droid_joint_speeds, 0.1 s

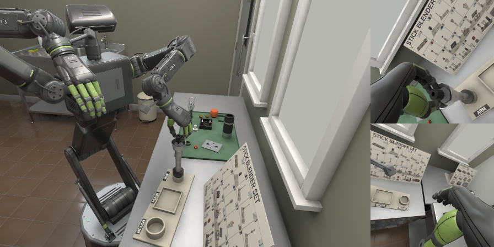R joints 2 137 28 116 120 -62 44, 392 -246 443, 0 0 -100, 100 0 0, 96, tips 15 -12 123, 21 106 124, 4 106 125, -13 107 122, -28 104 102. L joints 116 9 -111 93 84 -87 96, 497 28 244, -13 15 -98, -94 -33 7, 16, tips 15 -31 124, 24 -64 125, 6 -62 125, -10 -42 56, -22 -42 51. Torso joints 445. Base. Camera 953 -516 721, -53 68 -51, 78 63 3

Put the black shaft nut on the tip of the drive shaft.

[0.00, -0.01, 0.00, 0.00, 0.00, 0.00, 0.00, 0.00, 0.000, 0.000, 0.000, 0.000, 0.000, 0.000, 0.000, 0.000, 0.000, 0.000, 0.000, 0.000, 0.000, 0.000, 0.000, -0.06, -0.04, -0.02, -0.04, -0.05, 0.03, 0.02, 0.98, 0.000, 0.000, 0.000, 0.000, 0.000, 0.000, 0.000, 0.000, 0.000, 0.000, 0.000, 0.000, 0.000, 0.000, 0.000, 0.000, 0.000, 0.000, 0.00]
